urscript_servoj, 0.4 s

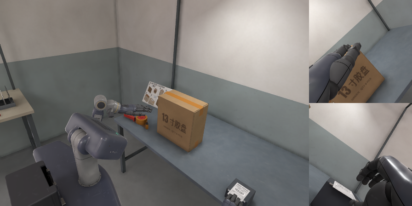R joints 69 60 -116 90 -78 -39 139, 615 -245 108, 86 12 -50, 50 7 86, 39, tips 15 20 124, 21 74 125, 4 74 125, -13 74 122, -27 77 109. L joints 62 69 -19 107 79 -100 -2, 450 316 382, 38 -17 -91, -83 37 -42, 29, tips 55 -104 74, 27 -143 97, 4 -153 102, -18 -145 97, -40 -123 85. Torso joints 441. Base. Camera -104 -448 996, 59 66 -46, 75 -66 2
servoj([1.2052, 1.0499, -2.0203, 1.5635, -1.3615, -0.6820, 2.4319]) # right
rq_move(151) # right
set_thumb([0.015, 0.020, 0.124]) # right
set_index([0.021, 0.074, 0.125]) # right
set_middle([0.004, 0.074, 0.125]) # right
set_ring([-0.013, 0.074, 0.122]) # right
set_little([-0.027, 0.077, 0.109]) # right
servoj([1.0819, 1.2041, -0.3274, 1.8697, 1.3860, -1.7447, -0.0296]) # left
rq_move(177) # left
set_thumb([0.055, -0.104, 0.074]) # left
set_index([0.027, -0.143, 0.097]) # left
set_middle([0.004, -0.153, 0.102]) # left
set_ring([-0.018, -0.145, 0.097]) # left
set_little([-0.040, -0.123, 0.085]) # left
set_torso([0.441])
set_base([0.000, 0.000, 0.0000])

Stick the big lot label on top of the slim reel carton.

servoj([1.1373, 1.0344, -1.9963, 1.4733, -1.3898, -0.6856, 2.4827]) # right
rq_move(166) # right
set_thumb([0.015, 0.022, 0.124]) # right
set_index([0.021, 0.073, 0.125]) # right
set_middle([0.003, 0.074, 0.125]) # right
set_ring([-0.013, 0.072, 0.122]) # right
set_little([-0.027, 0.074, 0.109]) # right
rq_move(176) # left
set_index([0.027, -0.143, 0.096]) # left
set_middle([0.005, -0.153, 0.102]) # left
